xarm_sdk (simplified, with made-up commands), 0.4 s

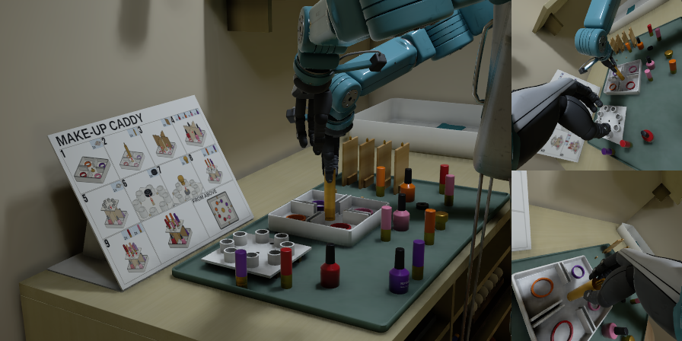R 456 1 122, 0 0 -100, 43 -90 0, 21, tips 17 28 124, 24 64 125, 6 64 126. L 356 260 258, 0 0 -100, -71 71 0, 35, tips 15 -22 124, 24 -72 125, 6 -72 125. Base. Camera -208 1301 562, 52 -80 -28, -84 -54 -2
right.set_servo_cartesian([456.0, 0.6, 121.8, 179.8, 0.1, 25.4])
right.set_gripper_position(186)
right.move_thumb(16.7, 28.1, 124.4)
right.move_index(24.3, 64.4, 125.3)
right.move_middle(6.3, 63.8, 125.6)
left.set_servo_cartesian([355.8, 259.8, 257.9, -179.7, 0.0, -135.0])
left.set_gripper_position(307)
left.move_thumb(15.3, -22.1, 124.0)
left.move_index(23.7, -71.8, 124.8)
left.move_middle(6.0, -71.7, 124.8)
base.move(0.0, 0.0, 0.0)

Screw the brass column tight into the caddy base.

right.set_servo_cartesian([456.2, 0.3, 121.5, 180.0, -0.2, 72.0])
right.set_gripper_position(244)
right.move_thumb(15.7, 24.5, 124.4)
right.move_index(24.5, 66.9, 125.3)
right.move_middle(6.3, 68.8, 125.5)
left.set_servo_cartesian([355.9, 259.5, 257.9, -179.8, 0.0, -135.0])
left.set_gripper_position(311)
left.move_thumb(15.4, -21.7, 124.0)
left.move_index(23.6, -71.9, 124.8)
left.move_middle(6.0, -71.3, 124.9)
base.move(0.1, 0.0, 0.0)
